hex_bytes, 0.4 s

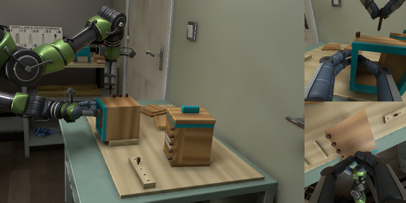R -131 282 1144, 0 99 -14, 1 -14 -99, 3, tips 0 -10 145, 12 9 146, -12 10 146. L -166 383 1172, 90 0 44, 44 1 -90, 5, tips 0 11 143, 12 -11 145, -12 -11 145. Base. Camera 1296, 2 28 96, 100 -6 0

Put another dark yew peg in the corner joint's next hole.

77D6C57E88137F4842FED8008008008008008008008008008007FC800800800800FFF800800800800800800800800800800800800
